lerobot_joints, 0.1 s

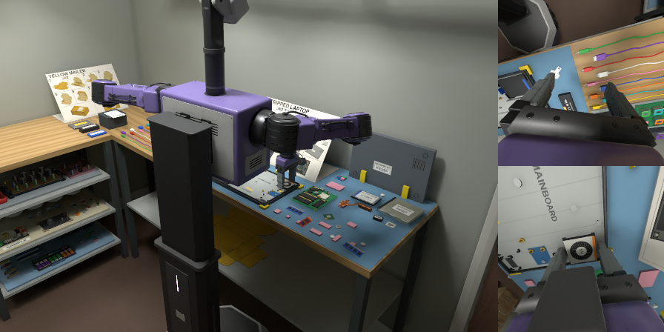R joints 85 28 67 108 -79 -81 22, 404 -58 31, 0 -1 -100, 100 -10 0, 62. L joints 88 112 79 135 -70 -96 23, 301 420 131, 0 0 -100, 50 87 0, 94. Torso joints 841. Base. Camera -841 -836 840, 70 55 -45, 62 -78 1
{"right_j1.pos": 85.4, "right_j2.pos": 28.1, "right_j3.pos": 67.4, "right_j4.pos": 107.8, "right_j5.pos": -79.3, "right_j6.pos": -80.8, "right_j7.pos": 21.5, "right_grip.pos": 66, "left_j1.pos": 87.9, "left_j2.pos": 112.1, "left_j3.pos": 78.6, "left_j4.pos": 135.2, "left_j5.pos": -69.9, "left_j6.pos": -96.0, "left_j7.pos": 22.8, "left_grip.pos": 100, "t1.pos": 841.0, "forward.pos": 0.0, "left.pos": 0.0, "turn_left.pos": 0.0}

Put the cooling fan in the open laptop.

{"right_j1.pos": 85.6, "right_j2.pos": 28.1, "right_j3.pos": 67.4, "right_j4.pos": 107.9, "right_j5.pos": -79.1, "right_j6.pos": -80.8, "right_j7.pos": 21.8, "right_grip.pos": 72, "left_j1.pos": 87.9, "left_j2.pos": 112.1, "left_j3.pos": 78.7, "left_j4.pos": 135.2, "left_j5.pos": -69.8, "left_j6.pos": -96.0, "left_j7.pos": 22.8, "left_grip.pos": 100, "t1.pos": 841.0, "forward.pos": 0.0, "left.pos": 0.0, "turn_left.pos": 0.0}
